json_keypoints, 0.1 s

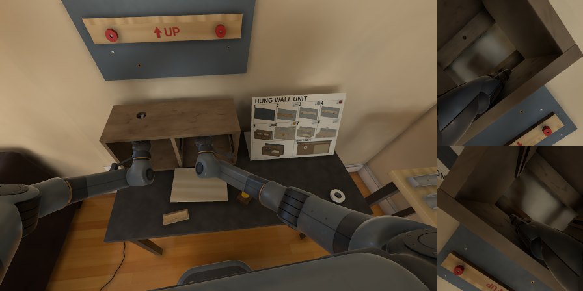R 661 -46 280, 48 -2 88, 88 -4 -48, 28, tips 59 103 74, 33 143 96, 6 153 101, -22 145 97. L 669 224 280, 47 -2 88, -88 5 47, 29, tips 60 -103 74, 33 -143 96, 6 -153 101, -22 -144 97. Base. Head -9 52. Camera 125 -11 742, 61 -9 -78, -15 -99 0
{"right": {"points": [603.0, -43.3, 174.9, 639.7, -45.0, 291.7, 681.8, -46.8, 268.5], "thumb": [58.7, 103.2, 73.8], "index": [33.3, 142.7, 96.4], "middle": [5.6, 152.9, 101.4], "ring": [-21.9, 144.5, 96.8]}, "left": {"points": [612.6, 226.6, 174.1, 648.0, 225.3, 291.3, 690.9, 223.1, 268.2], "thumb": [60.2, -102.6, 73.7], "index": [33.3, -142.5, 96.1], "middle": [5.6, -153.0, 101.2], "ring": [-21.9, -144.2, 97.1]}, "base": [0.0, 0.0, 0.000], "head": [-0.153, 0.902]}

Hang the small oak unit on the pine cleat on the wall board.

{"right": {"points": [604.6, -43.4, 182.4, 638.2, -44.6, 300.2, 681.2, -46.5, 277.9], "thumb": [59.6, 102.2, 73.8], "index": [33.4, 142.6, 96.5], "middle": [5.6, 152.7, 100.9], "ring": [-22.2, 144.4, 96.8]}, "left": {"points": [614.4, 227.3, 181.5, 646.9, 225.4, 299.4, 689.7, 223.3, 277.9], "thumb": [59.0, -103.4, 73.9], "index": [32.9, -142.8, 96.9], "middle": [5.6, -153.1, 101.1], "ring": [-22.1, -144.2, 97.1]}}
